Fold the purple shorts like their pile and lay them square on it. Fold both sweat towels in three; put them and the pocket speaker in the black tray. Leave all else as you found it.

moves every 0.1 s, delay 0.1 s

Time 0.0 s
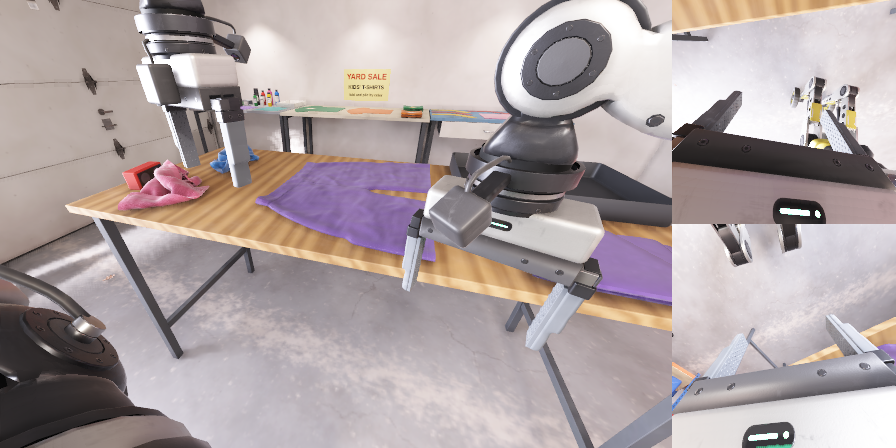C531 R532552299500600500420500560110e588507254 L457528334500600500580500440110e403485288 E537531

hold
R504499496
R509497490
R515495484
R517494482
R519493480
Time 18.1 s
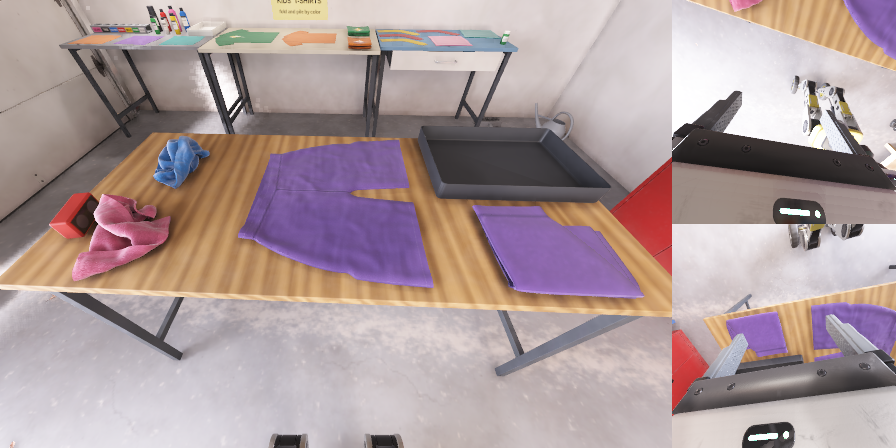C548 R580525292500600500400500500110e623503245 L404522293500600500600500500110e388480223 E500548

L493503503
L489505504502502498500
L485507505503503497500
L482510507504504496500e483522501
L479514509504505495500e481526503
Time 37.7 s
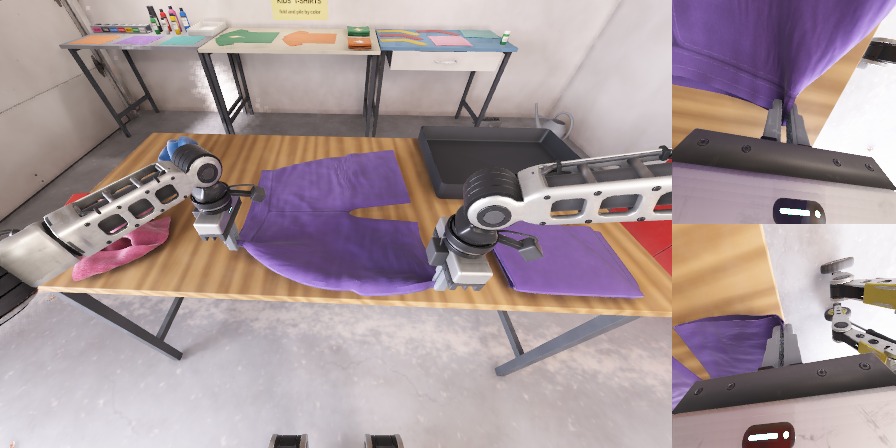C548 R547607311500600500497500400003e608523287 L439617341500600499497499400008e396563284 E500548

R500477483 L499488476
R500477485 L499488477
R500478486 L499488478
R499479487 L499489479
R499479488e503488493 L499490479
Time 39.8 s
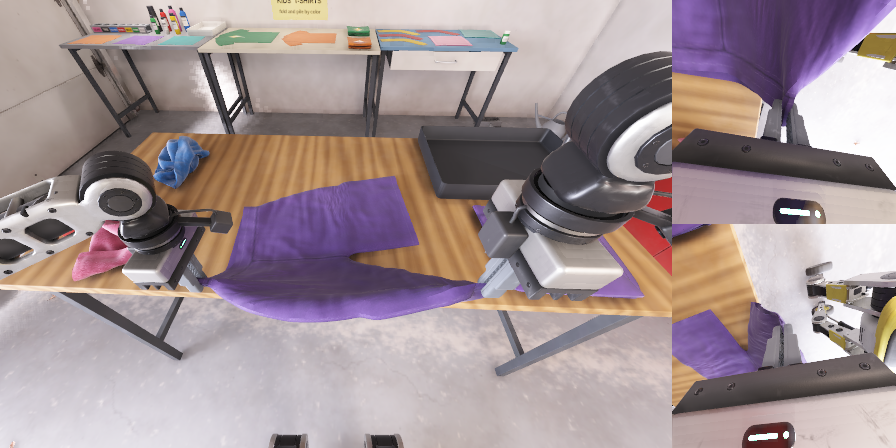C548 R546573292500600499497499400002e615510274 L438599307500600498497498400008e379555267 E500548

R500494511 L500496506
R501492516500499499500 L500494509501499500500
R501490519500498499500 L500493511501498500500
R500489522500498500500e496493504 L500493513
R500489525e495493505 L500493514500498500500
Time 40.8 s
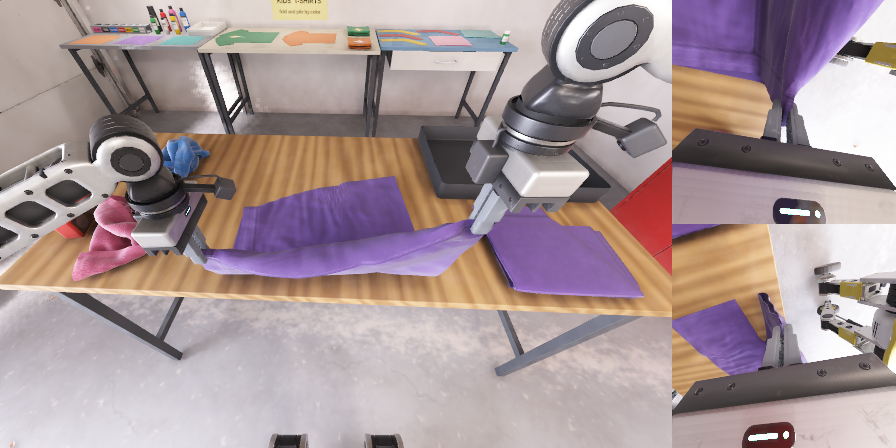C548 R546565313500600499502499400002e610507280 L438594319500600500502500400008e384555274 E500548

R500496532501499500500e489498512 L500496517500499500500e503489511
R500497530501499500500e489499512 L500496517500499500500e503491510
R501498529e489499511 L499497516500499500500
R501498527500499500500 L499497515500499500500
R500499525500498500500 L499498513500499500500
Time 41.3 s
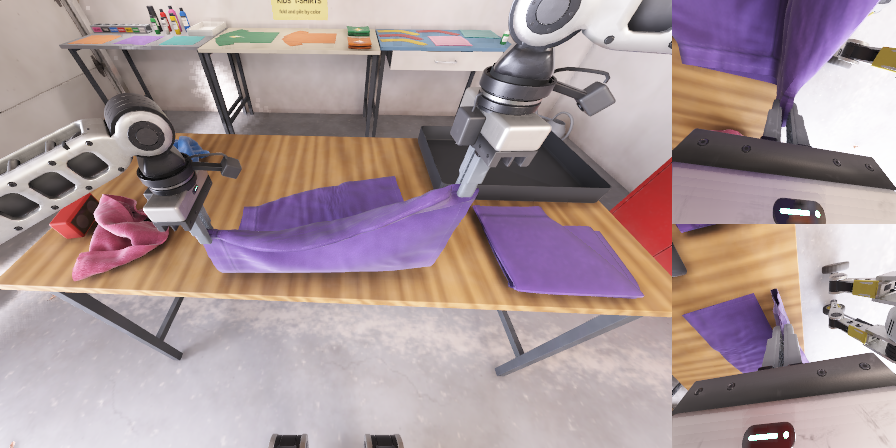C548 R546563329500600499503499400002e604506286 L438591328500600500504500400008e386552280 E500548

R500499521 L499499512
R500499518 L500499510501499500500
R500499512 L500499506
hold
hold
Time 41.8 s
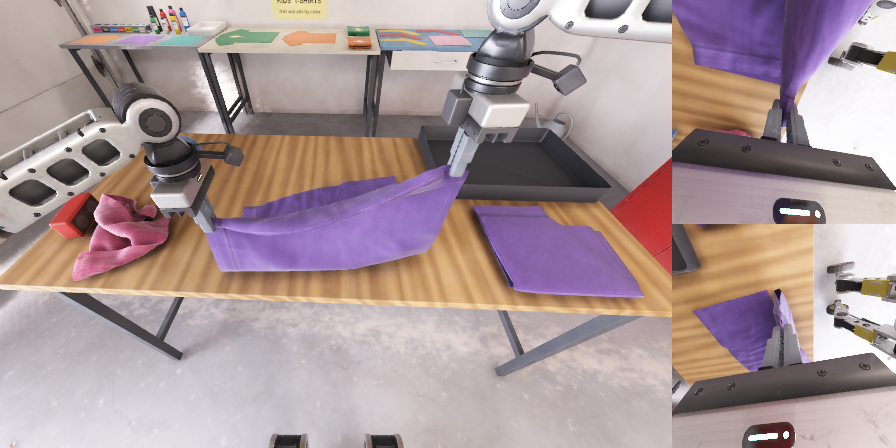C548 R546563339500600499505499400002e599507291 L437591334500600500506500400008e389552283 E500548

hold
hold
R500500499
R500500498 L500500498 B502500500
R500500496 L500500496 B504500500
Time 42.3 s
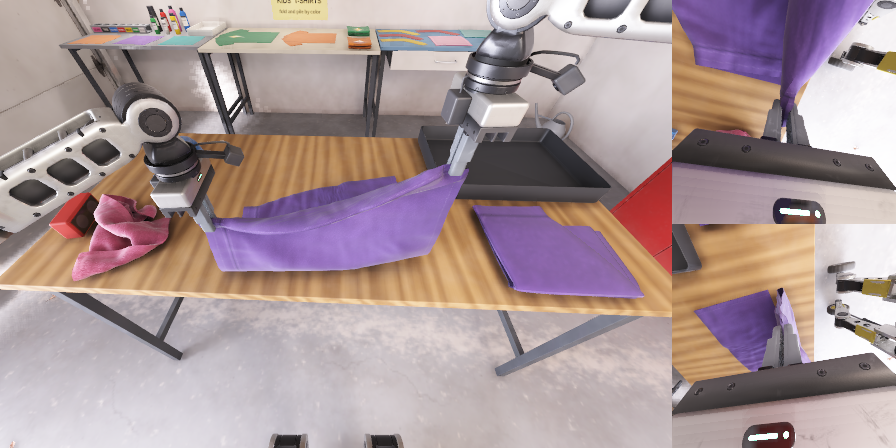C548 R546563339500600499505499400002e600507291 L437591334500600501506501400008e389552283 E500548

R500500495 L500500495 B505500500
R500500494 L499500494 B506500500
R500499492 L499499492 B508500500
R500499491 L500500491 B510500500
R500500490 L500501490499500500500 B511500500
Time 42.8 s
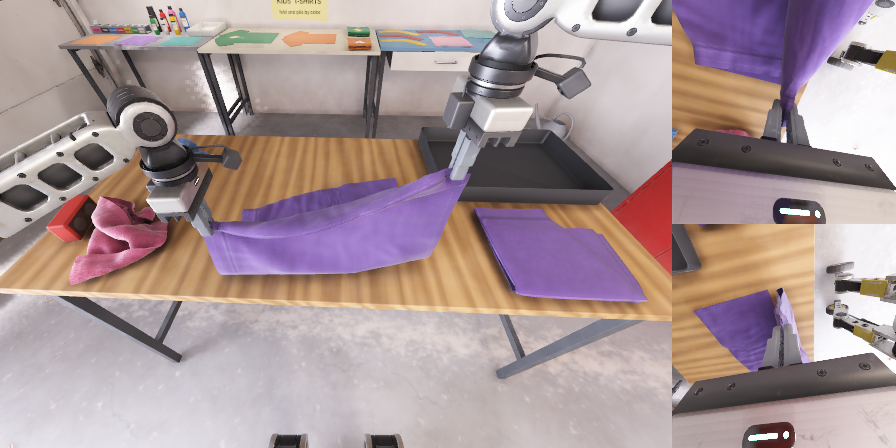C548 R546563337500600500505500400002e601507290 L437591331500600501506501400008e387552281 E500548

R500500488 L500500488 B512500500
R500500487 L500499487 B512500500
R500500486 L500500486 B513500500
R500500485e506497493 L500500485 B515500500
R500500485e506496492 L500500485 B516500500
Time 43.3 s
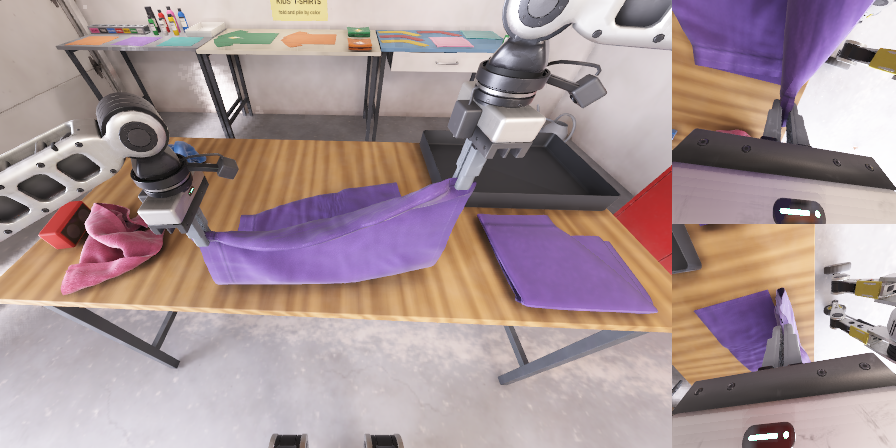C548 R546563330500600500505500400002e604507287 L437591325500600500506500400008e385552278 E500548

R500500485 L500500485 B516500499
R501500484 L499500484 B516500499
R501499483 L500499483 B517500500
R500500483 L500500483 B517500500
R500500483 L500500483 B517500500
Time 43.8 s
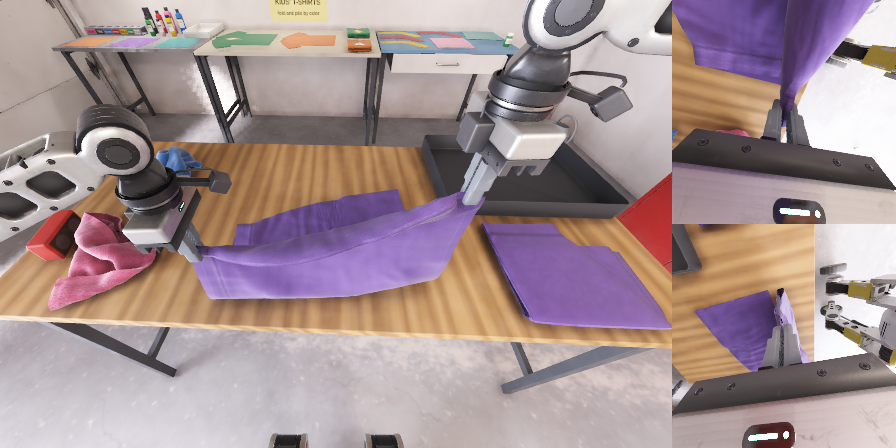C548 R546562322500600500505500400002e607506283 L437591316500600500506500400008e381551273 E500548

R500500483 L500500483 B517500500
R500499483 L500500483 B517500500
R500500484 L499500484 B516500500
R500500485 L500500485 B515500500
R500500485 L500500485 B515500500
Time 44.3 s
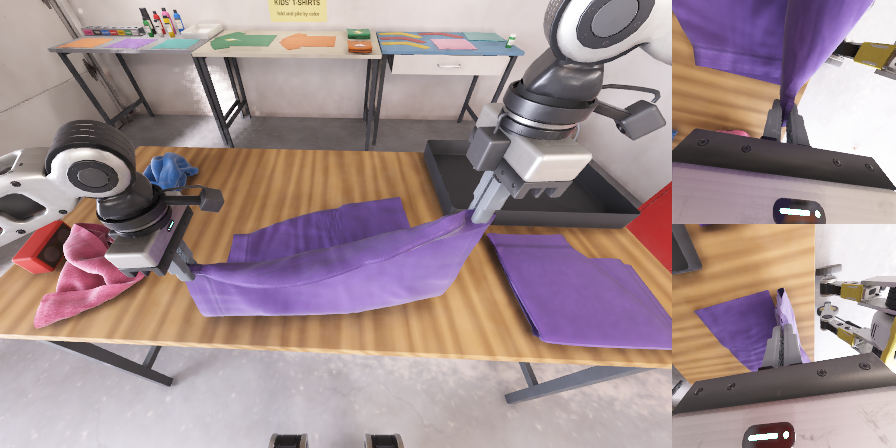C548 R546563313500600500505500400002e610507280 L437591307500600500506500400008e378549268 E500548

R500499486 L500500486 B514500500
R500500487 L499500487 B513500500
R500500488e503497495 L500500488 B512500500
R500500489 L500499489 B511500500
R500500491 L500500491 B510500500
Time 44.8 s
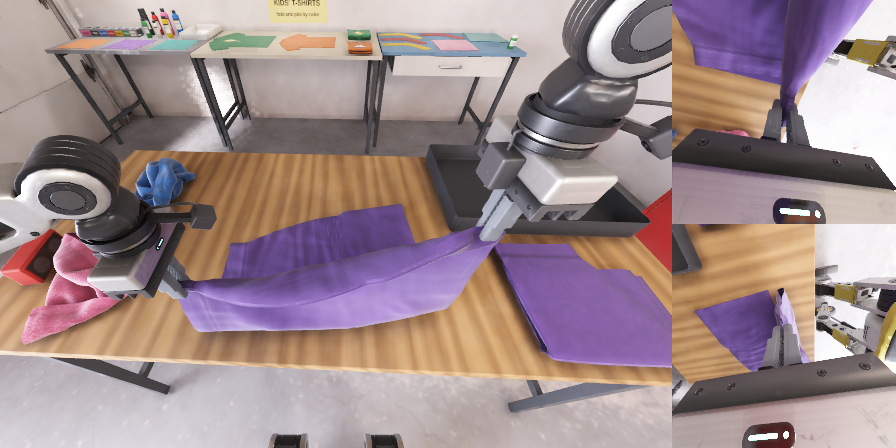C548 R546563306500600500505500400002e612507277 L437591300500600500506500400008e376548264 E500548

R500500492 L500500492 B508500500
R500499493 L500500493 B507500500
R500499494 L500500494 B505500500
R500500496 L500500496 B504500500
R500500498
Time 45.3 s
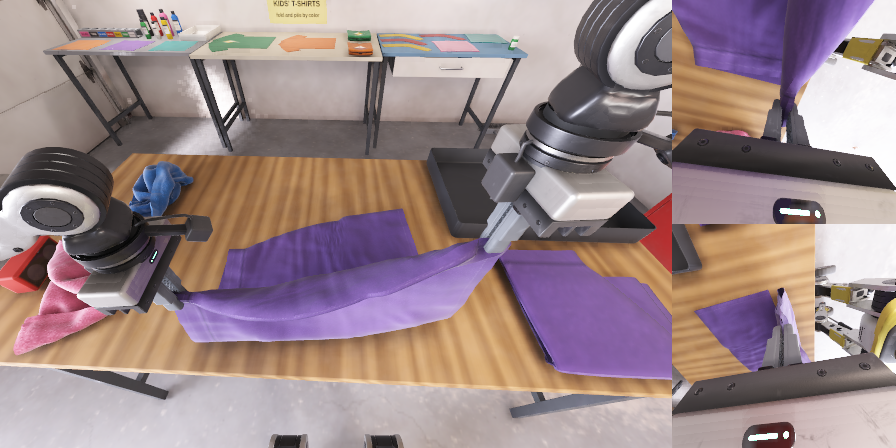C548 R546563301500600500505500400002e613507275 L438591296500600500506500400008e375547262 E500548

B501500500
hold
hold
R500501503497500500500 L500500502497500500500
R500502505495500500500 L500500504495500500500
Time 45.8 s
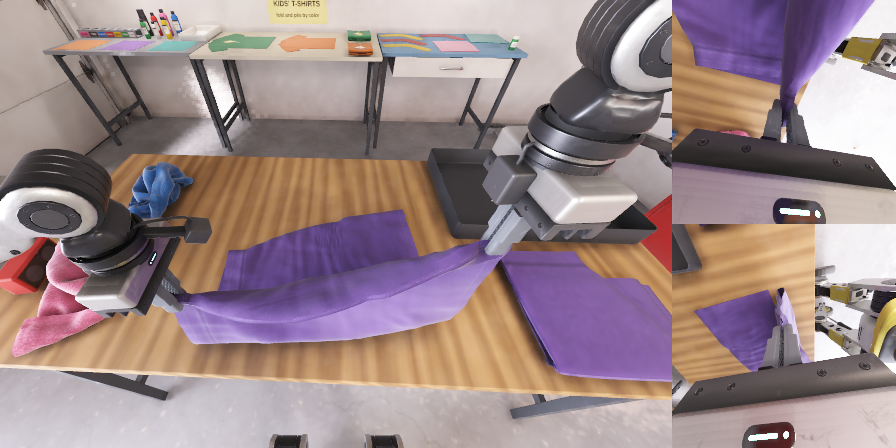C548 R546563301500600499505499400002e614507275 L438591295500600500506500400008e375547262 E500548

R499503508493500500500 L500500506493500500500
R499503509492499499500 L499500507491500500500
R499503511491499499500 L499501507490500499500
R499504512490500499500 L500501508490499499500e507502513
R500505513489500500500 L500501509489499500500e507498516
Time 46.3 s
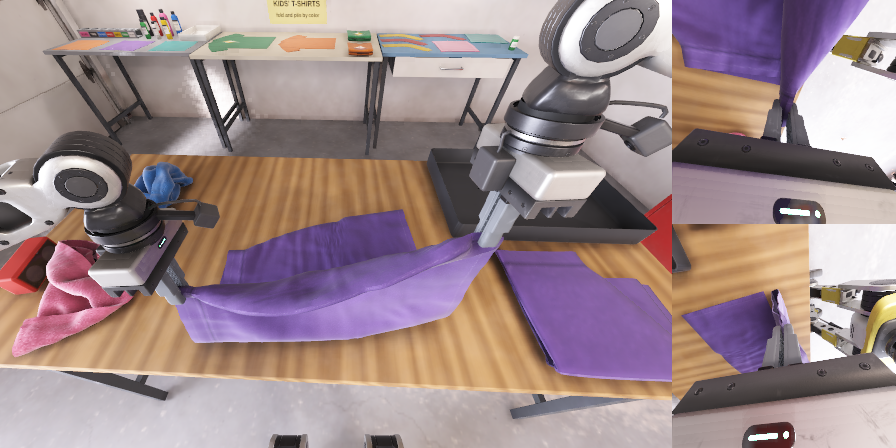C548 R546564305501599487506486401002e610507280 L437591298501599486506486401008e378550267 E500548

R500505514489499500500 L500501510488500500500e509497518
R499505516489499499500 L499501511488500500500e509496517
R499505516488500499500 L499501511488500499500e509495517
R499506517488500499500 L499502511487500499500e510495518
R499506517488500500500 L500502511486500499500e512495519
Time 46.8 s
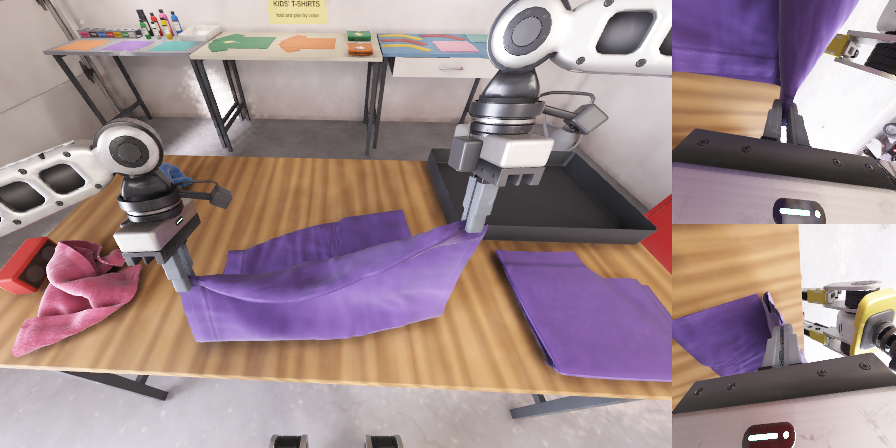C548 R546567313502594466506466406002e603509289 L437592304502594465506465407008e382548276 E500548

R499506517488500500500 L500502511487500500500e513494519
R499506517488500499500 L500503511488500500500e513494518
R499506517489499499500 L500504511488499500500e513494517
R499505517490499499500 L499504510489499499500e514495517
R500505516491500499500 L499503509490500499500e514498515
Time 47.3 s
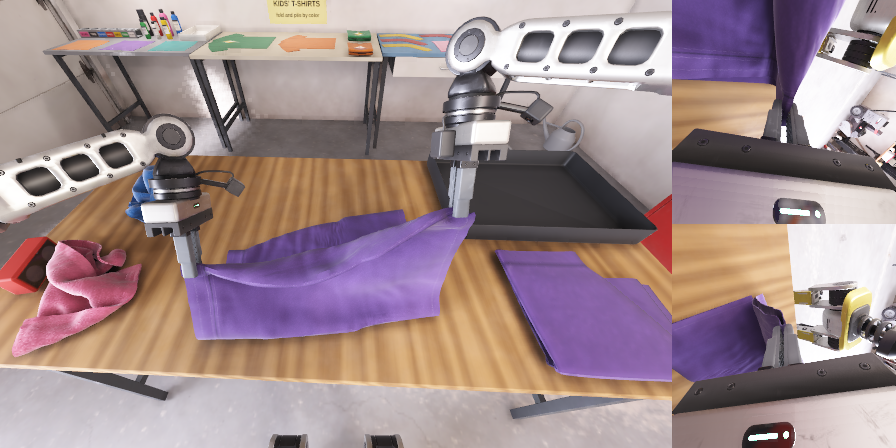C548 R545570322503584446506446416002e592514299 L437593310503582443506443418008e389545286 E500548

R500505514491500499500 L500503509491500500500e514501513
R500504512492500500500 L500503508492500500500e513500512
R500503510494500500500 L500502506494500500500e511499510
R500502506 L499501503497500500500e506498506
hold
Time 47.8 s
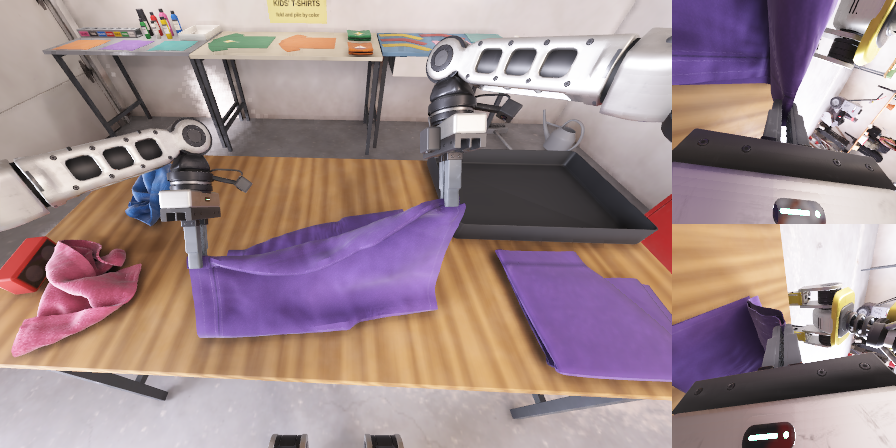C548 R545572329504575434506434425002e581519305 L437595314504572431506430428008e396544292 E500548

L500500500500500500500
hold
R500500500499500500500
R500500498 L500500498 B501500500
R500500495 L500500495 B504500500
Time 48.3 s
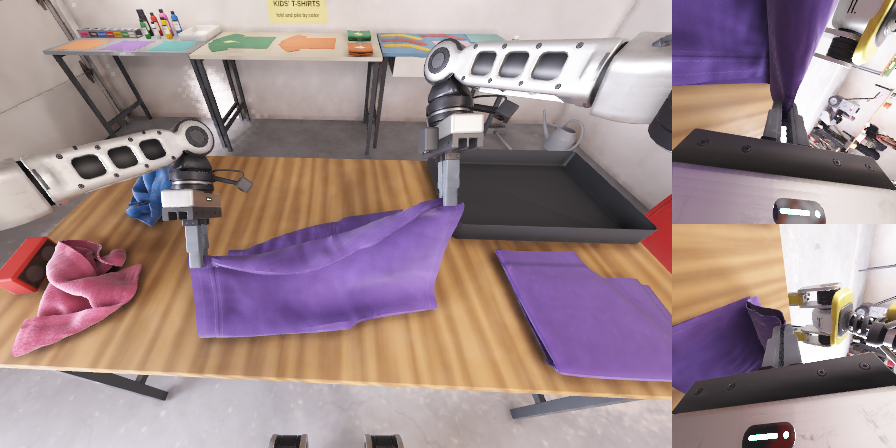C548 R545573330504574433506433426002e580520306 L437595314504571430506430429008e396544293 E500548

R500499493 L500500493499500500500 B507500500
R500500491 L500500491 B510500500
R500500489 L500501489 B512500500
R500500487 L500500487 B513500501
R500499486 L499500485 B514500501
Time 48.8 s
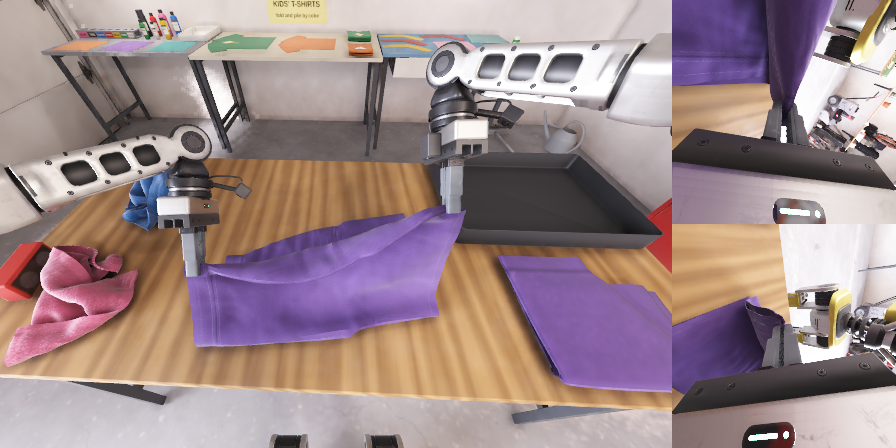C548 R545573325504574433506433426002e584519304 L437595309504571429506429430008e394545290 E500548

R500499486 L499500485 B515500500
R500500486e510496494 L500500486 B515500500
R500500486e509495494 L501499486 B514500500
R500500486 L500499487 B513500501
R500499488 L500500488 B512500501
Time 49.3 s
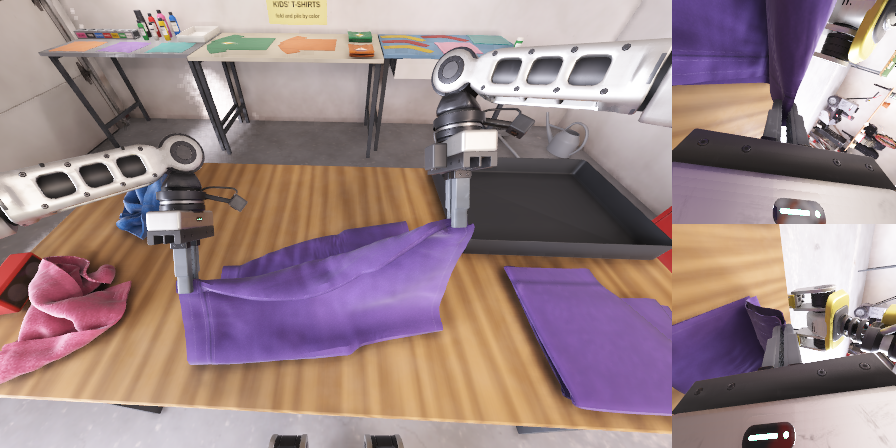C548 R545573317504574433506433426002e589517301 L437595302504571429506429430008e389544286 E500548

R500499491 L500500491 B510500500
R500500494 L500500494 B507500500
R500500496 L500500496 B504500500
hold
hold
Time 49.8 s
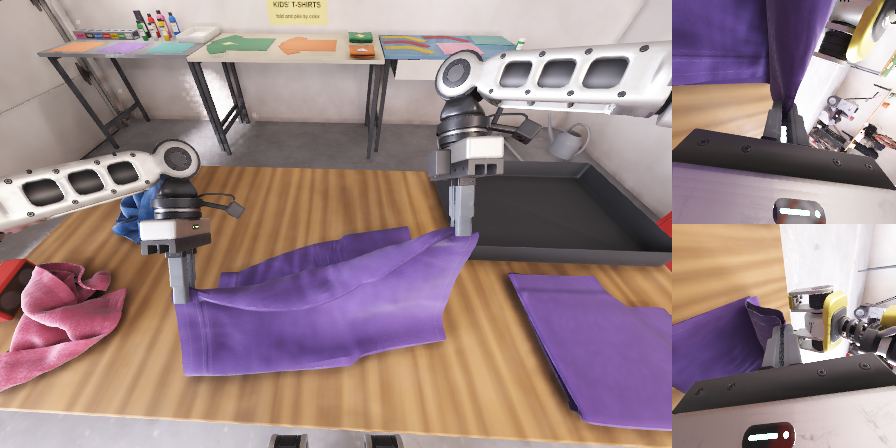C548 R545573314504574433506433426002e592517300 L437595298504571429506429430008e387545284 E500548

R500500501
R500503505501500500500 L500501502
R500506510503500500500 L500502505e502497503
R500508514505500500500 L500503506501500500500e503494505
R500509516506500500500 L500503507e503494505
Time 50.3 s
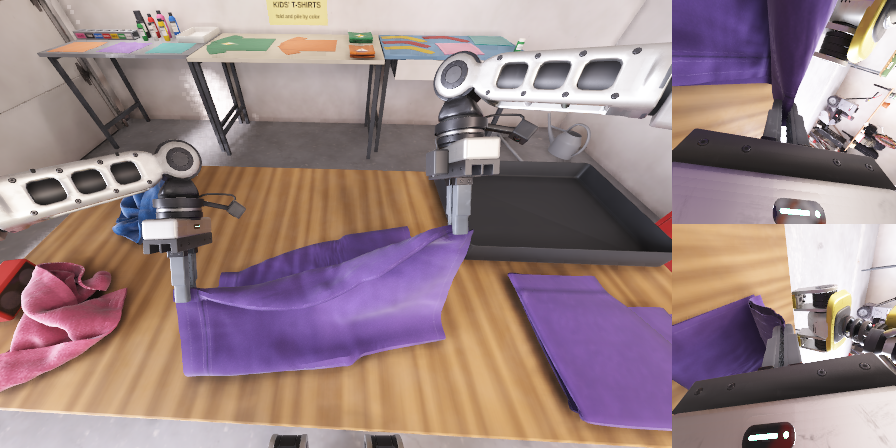C548 R545574317504576435506435424002e591518300 L437596299504571429506429430008e388544285 E500548

R500511518506500500500 L500505508502500500500e503495505
R499513520506500500500 L500505509e504498505
R499514521507500500500 L500506510e505497506
R499515521508500501500 L499507510501500500500e505497506
R500517522508500501500 L499508510502500500500e505500505
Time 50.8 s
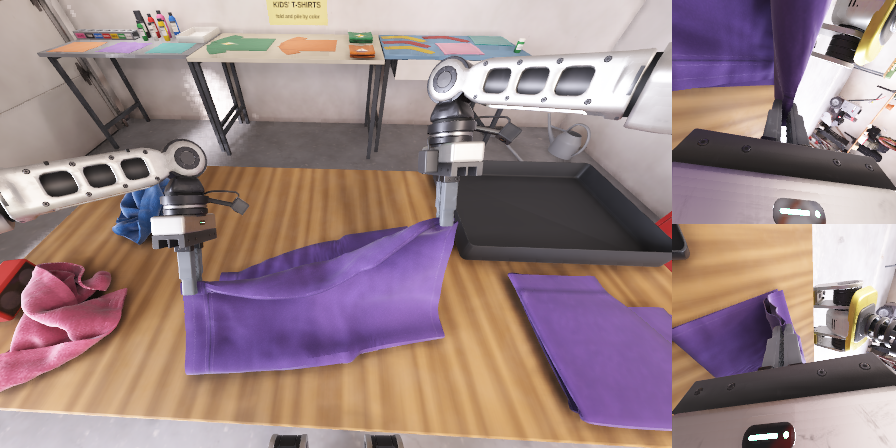C548 R544581327503583445506444417002e587519303 L437599304504572431506431428008e390542288 E500548

R500519523508500500500 L500509511502501500500e506502505
R499520523509500500500 L500509512502501500500
R499520523509500500500 L500510511502500500500
R499521523509500501500 L500511511503500500500
R499522523508500501500 L499512512503500500500
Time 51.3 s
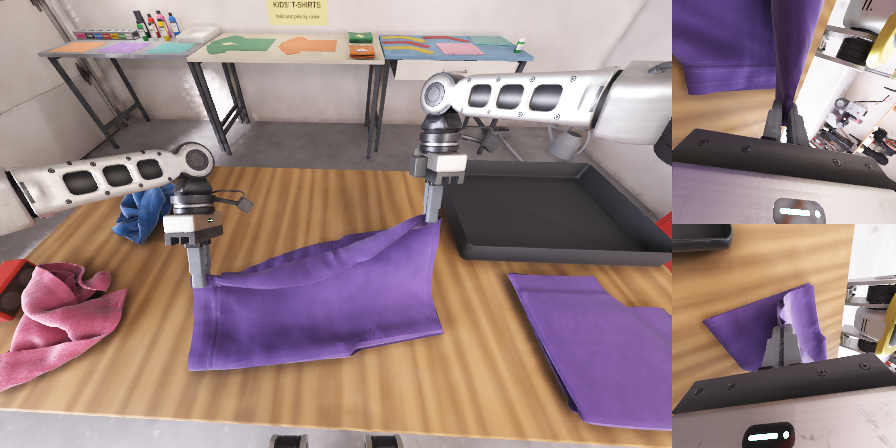C548 R544591339503590458506457410002e583523305 L437604310504575433505433426008e393543291 E500548

R499523522508500500500 L500512512503500501500
R499523521508500500500 L500513512504500501500
R498523519507500500500 L500513511504500500500
R499523518507500500500 L499513510503500500500
R499522517507500500500e491508503 L499513510503500500500
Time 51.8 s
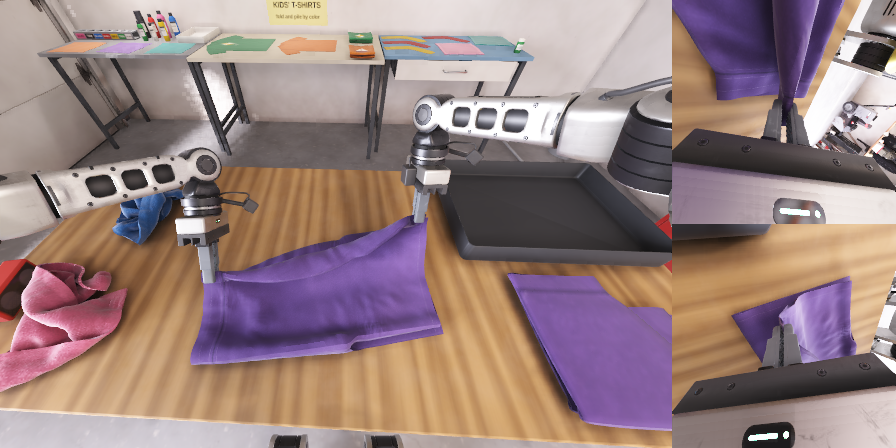C548 R543604350502595470506470405002e578530307 L437610316503578438506438422008e396545293 E500548

R499521516506500501500 L500512509503500500500
R499519515506500501500 L500511508503500500500
R499519513506500500500 L500511508503500500500
R499516511505500500500 L499510507
R499514509504500500500 L500508506502500500500
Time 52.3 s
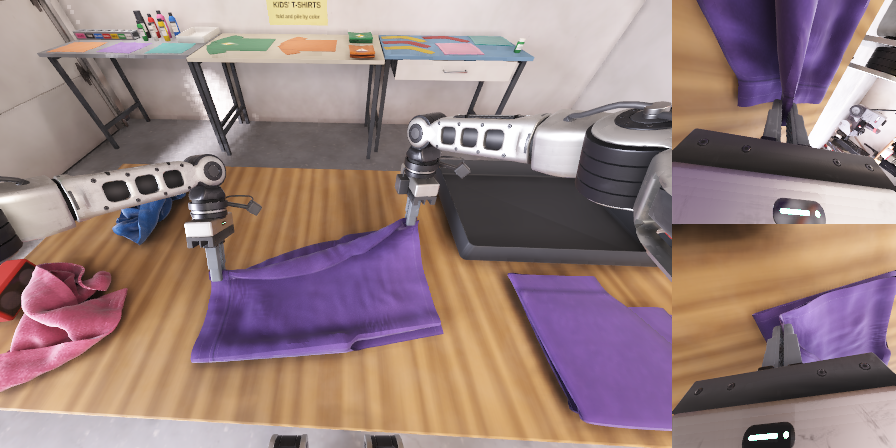C548 R543614358501598480507480402002e574535308 L437617320503581442506442419008e399548294 E500548

R500508506 L500505503
hold
hold
hold
R500502501 L500501502499500500500
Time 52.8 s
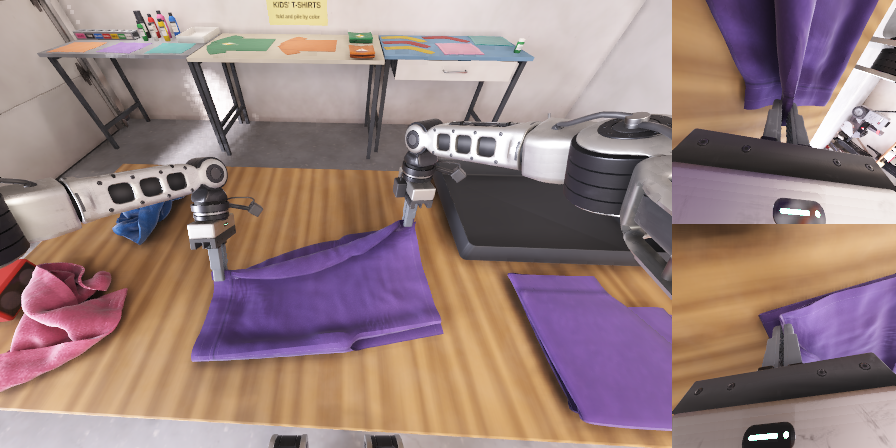C548 R542617360501599483507483402002e572538309 L437619321504582443506443418008e400549295 E500548

R500505502 L500503503498500500500
R499507503499500500500 L500505503498500500500
R499507504 L499506504498500500500
R499508505499500500500 L499507504497500500500
R500509505 L500507504497500500500
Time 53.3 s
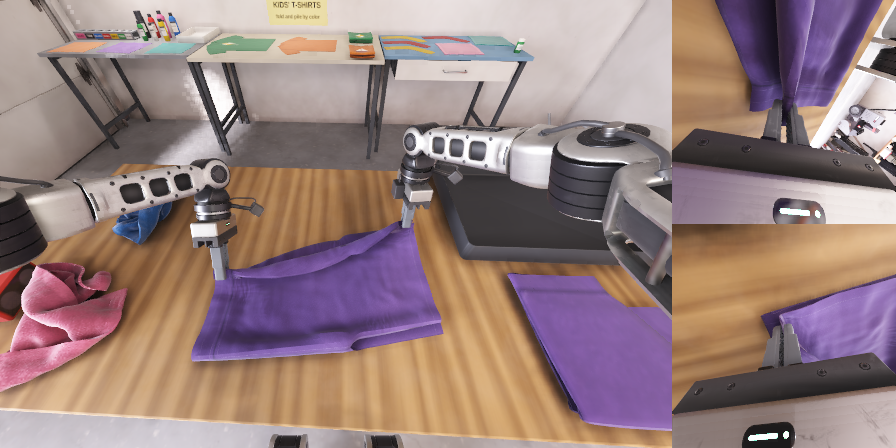C548 R542620361501598482507482402002e569540309 L436621323504580440506440420008e403550296 E500548

R500509505499500500500 L500507505497500501500
R499509504 L499506505497500500500
R499507504499500499500 L499505504498501500500
R499505503 L499504503499500500500
R499503502 L500503502499500500500
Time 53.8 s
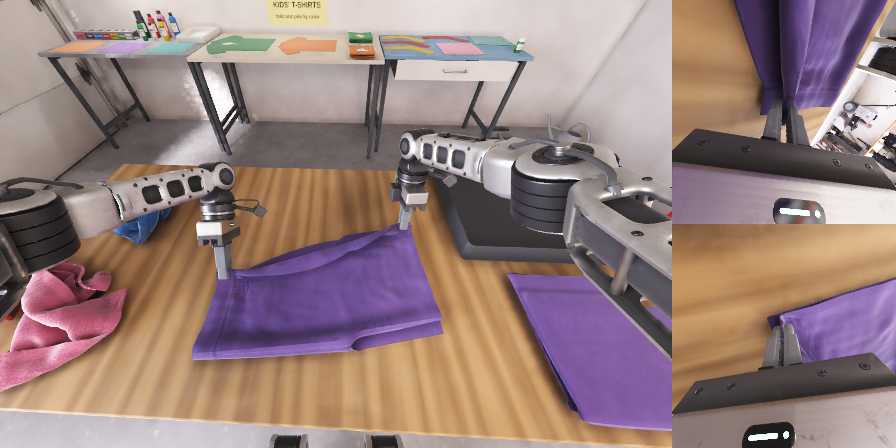C548 R542624363501598479506479402002e561546309 L436624325503577436505436423008e409553299 E500548

hold
hold
hold
R501500501500500501510 L500500500502500500500
R501500501501500501516 L501499501504500500511
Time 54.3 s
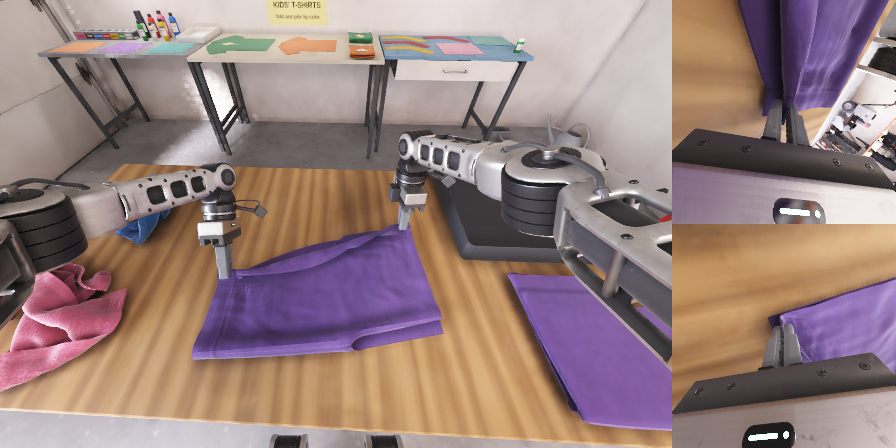C548 R542625364501598479506479402005e558547309 L436624326503577436506436424008e411554299 E500548

L501498501505500500500
R500498501502500500514 L500497501505500500519
R500498502 L500497501506500500500e488491496
R500497502502499500512 L500496502507500501512
R500496502502499500500 L500495502508500501500
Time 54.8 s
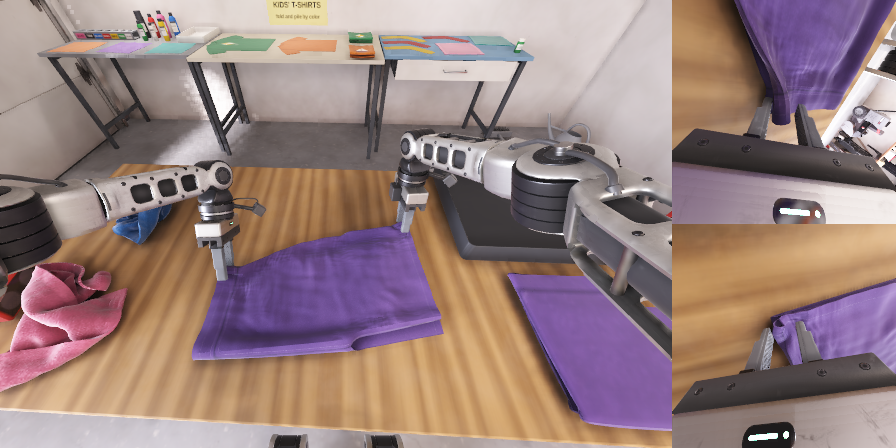C548 R542624364501598482507482402044e561546309 L436623326503583444506444418044e406551298 E500548

R501495503503500500500 L500494503509500500500
R500493505504500501500 L500492504510500500500
R499491507505500501500 L500491506511500501500
R500488507505500500500 L500489507512500501500
R500486506504500500500e508485500 L500487507513500500500
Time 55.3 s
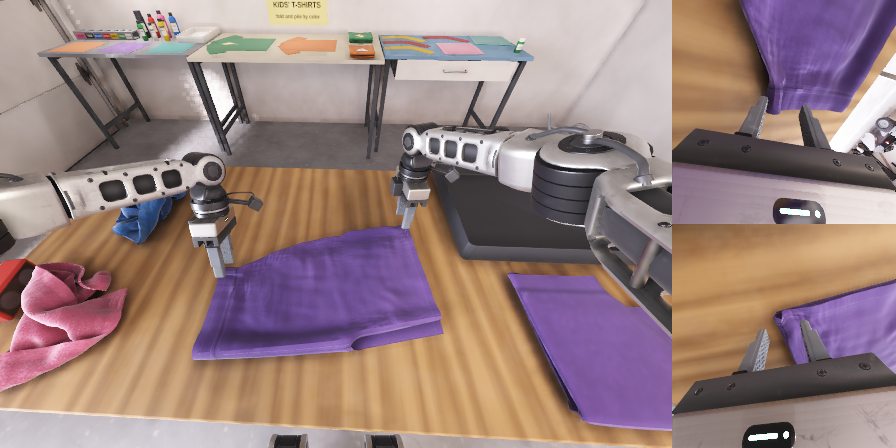C548 R542621367500599489507489401044e565542309 L436619329502592460506460409045e398546294 E500548

R500485503504500500500 L499486504513500500500
R499484500504500500500 L499486502513500501500
R500484498503500500500 L500485500513500501500
R501483498503500501500 L500485499513500500500
R501484497503500501500 L500485498511500500500
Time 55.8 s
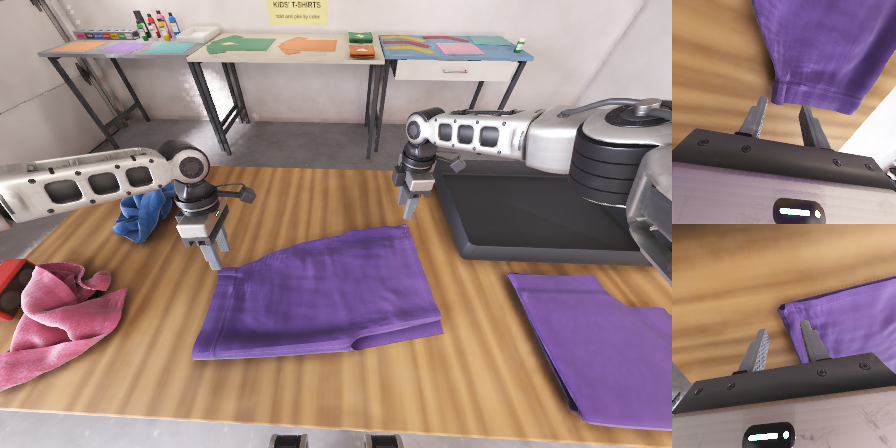C548 R542612367500600496507496400044e572535309 L436611330501599483507483402045e390541288 E500548

R500484496502500500500 L500486497510500501500
R499486496502500500500 L500487497509500501500
R500488496 L500489497507500500500
R500493497 L500494498504500500500
hold
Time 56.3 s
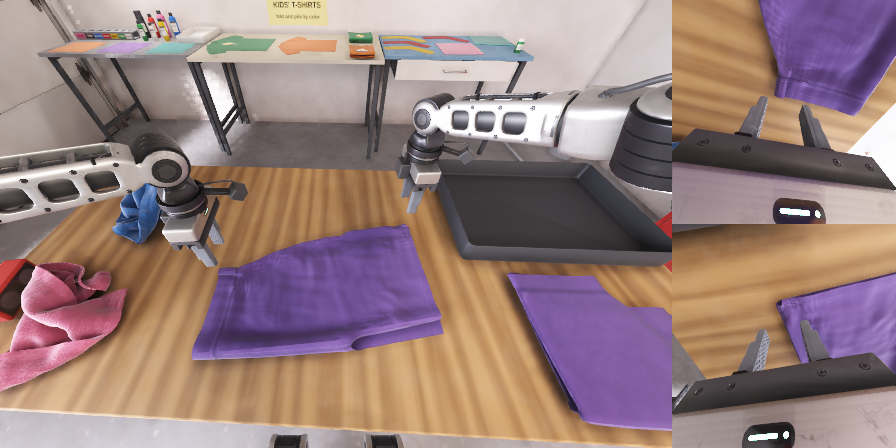C548 R542605365500600500507500400044e578529307 L436605329500600500507500400045e384538282 E500548

R500500500500500500500 L500500500
hold
hold
R497501499500497500500 L504501498500497500500
R494502498500494500503 L508502496500494500503
R491502497500492500500 L511502494500492500500e503500504
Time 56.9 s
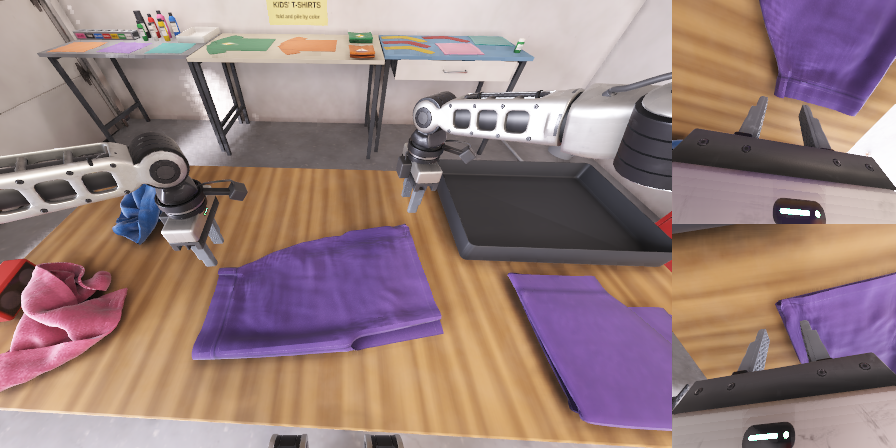C548 R542605365500600500509500400044e579528307 L437605328500600500508500400045e383538281 E500548

R491502497500492500500 L512502494500492500500e504499505
R490502496500491500500 L513502494500491500500e505500506
R490502496500490500504 L515503492500490500503
R489503496500488500500 L516502491500489500500
R488503496500488500500 L517502491500488500503
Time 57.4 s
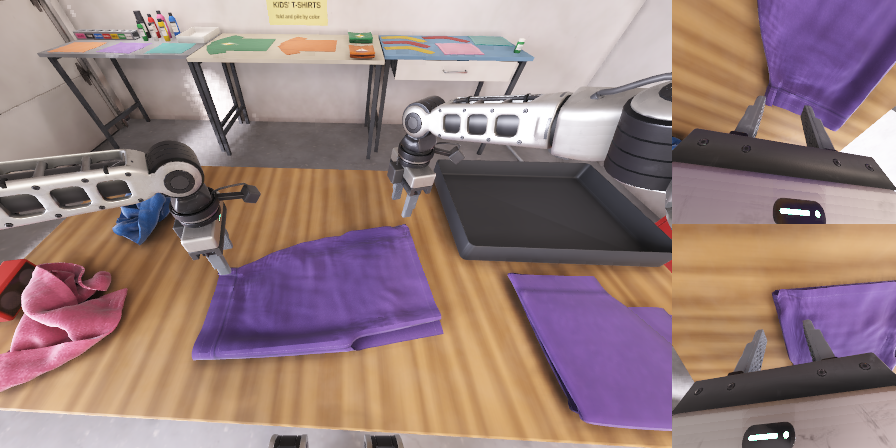C548 R536606363500600500525500403051e577529308 L443606325500600500524500403051e386538284 E500548

R487503495500487500500 L518503491500487500500
R486502495500487500504e494498503 L518503491500487499500
R486503495500486500500e493498502 L519503490500486499500
R485503495500486500503 L520503490500486500505
R485503494500486500500 L521503489499485500500
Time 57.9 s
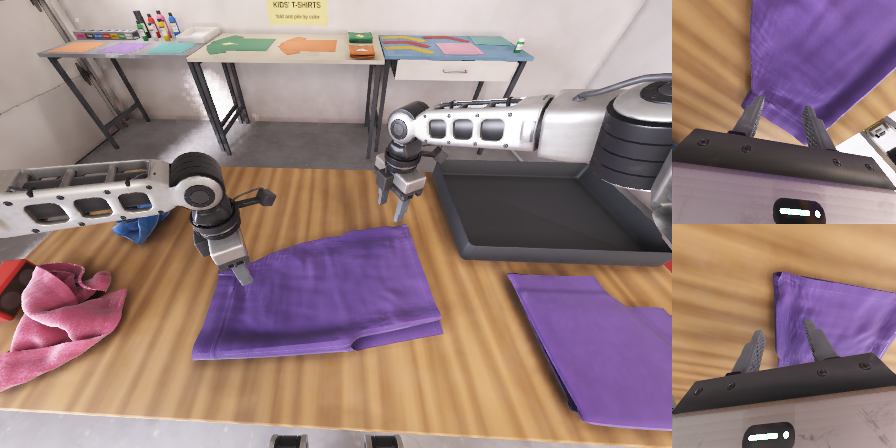C548 R530607361500600500547500412055e574529309 L453607320500600500547500412054e389541288 E500548

R485503494500485500500 L522503489500485500500
R484503494500484500500 L522504489500484500500
R484504494500484500505 L522504489500484500505
R484504494500485500500 L522503488500484500500
R484504494500485500503 L522503488500484500500e514505510
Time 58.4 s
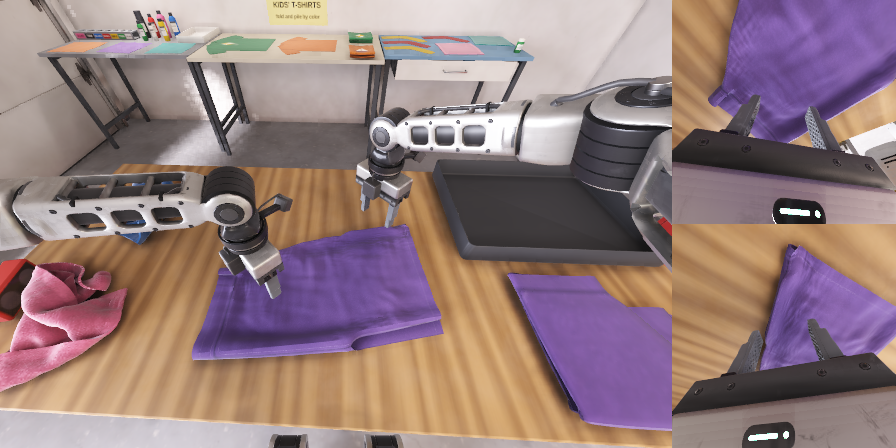C548 R521609358500600500570500429063e570531310 L465609314500600500570500428064e396545293 E500548

R484503494500484500500 L522504489500484500500
R484503495500484501500 L522504489500484500505
R484503495500485501500e490501502 L522503488500484499500
R484503495501485500505e489500502 L521503489500485499500
R484503494501485500500e489500502 L521503489500485500500
